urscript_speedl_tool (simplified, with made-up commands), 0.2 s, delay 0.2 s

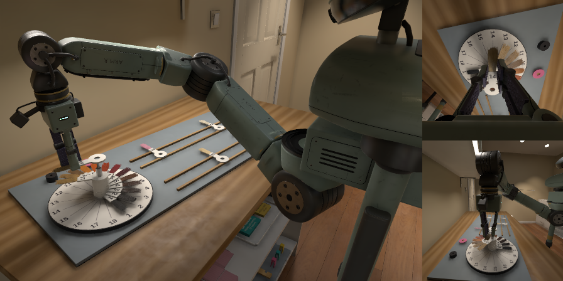R -304 372 617, 6 100 5, -62 0 78, 18. Base. Camera 518, 1 45 89, 100 -3 0

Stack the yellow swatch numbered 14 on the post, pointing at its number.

speedl(in_tool([0.003, 0.004, 0.020, 0.00, 0.00, -0.05]), a=5)
rq_move(229)
set_base([0.000, 0.000, 0.00])
